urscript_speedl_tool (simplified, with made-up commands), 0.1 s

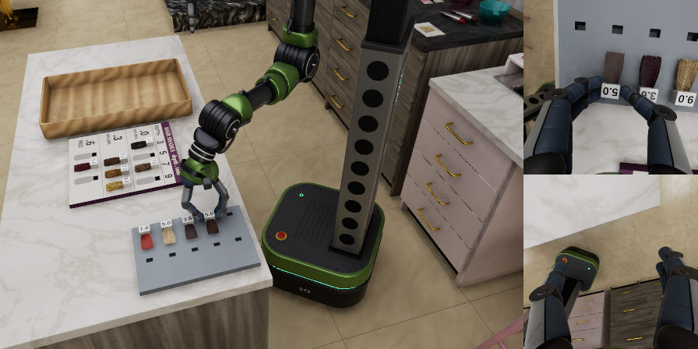R -276 747 1749, -2 100 0, -10 0 99, 126, tips 0 -75 146, 12 74 147, -12 74 147. L -132 811 769, 14 95 -27, -95 6 -30, 24, tips 0 21 146, 12 -20 147, -12 -21 147. Base. Camera 845, 0 67 75, 100 0 0

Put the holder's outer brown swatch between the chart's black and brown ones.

right: speedl(in_tool([0.000, 0.000, 0.000, 0.00, 0.00, 0.00]), a=5)
right: rq_move(0)
right: set_thumb([0.000, 0.000, 0.000])
right: set_index([0.000, 0.000, 0.000])
right: set_middle([0.000, 0.000, 0.000])
left: speedl(in_tool([0.000, 0.000, 0.000, 0.00, 0.00, 0.00]), a=5)
left: rq_move(239)
left: set_thumb([0.000, -0.036, -0.019])
left: set_index([0.000, 0.021, -0.014])
left: set_middle([0.000, 0.016, -0.010])
set_base([0.000, 0.000, 0.00])
